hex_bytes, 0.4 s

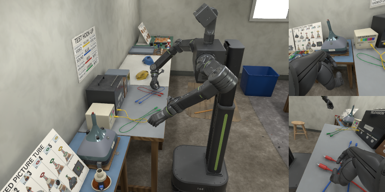R 108 876 1711, 39 88 -26, -54 0 -84, 7, tips 14 24 90, 15 52 91, 5 37 62, -9 33 55, -18 33 50. L 48 748 1040, -17 88 43, 93 0 37, 8, tips 15 -25 91, 15 -54 92, 5 -36 62, -9 -34 55, -18 -32 50. Base. Camera 911, -1 48 88, 100 1 0

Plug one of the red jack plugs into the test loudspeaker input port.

8907FD8E5800800800E6880079D82E7EC87983380080681D8017FF80E8097FF80E800800800800800800E76800800800800800800800800800800800800800800800800800800
